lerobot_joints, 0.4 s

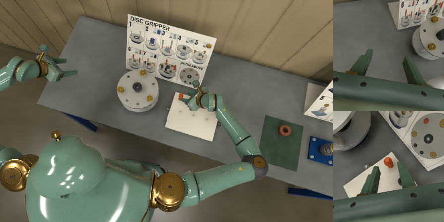R joints 77 71 -87 107 -95 49 -42, 495 -276 959, 35 52 -78, 83 -56 0, 38. L joints 113 71 -103 119 -106 59 -5, 505 251 1109, 50 -41 -76, -63 -78 0, 66. Torso joints 350. Base. Camera 106 -219 2007, 28 3 -96, 13 -99 1
{"right_j1.pos": 76.9, "right_j2.pos": 71.3, "right_j3.pos": -86.6, "right_j4.pos": 106.9, "right_j5.pos": -95.1, "right_j6.pos": 49.0, "right_j7.pos": -41.9, "right_grip.pos": 35, "left_j1.pos": 113.4, "left_j2.pos": 71.1, "left_j3.pos": -102.5, "left_j4.pos": 119.0, "left_j5.pos": -106.5, "left_j6.pos": 59.3, "left_j7.pos": -5.3, "left_grip.pos": 60, "t1.pos": 350.4, "forward.pos": 0.0, "left.pos": 0.0, "turn_left.pos": 0.0}

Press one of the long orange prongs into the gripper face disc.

{"right_j1.pos": 76.5, "right_j2.pos": 70.6, "right_j3.pos": -86.8, "right_j4.pos": 106.5, "right_j5.pos": -95.5, "right_j6.pos": 48.3, "right_j7.pos": -41.1, "right_grip.pos": 35, "left_j1.pos": 113.4, "left_j2.pos": 71.1, "left_j3.pos": -102.6, "left_j4.pos": 119.0, "left_j5.pos": -106.4, "left_j6.pos": 59.3, "left_j7.pos": -5.3, "left_grip.pos": 60, "t1.pos": 350.4, "forward.pos": 0.0, "left.pos": 0.1, "turn_left.pos": 0.0}
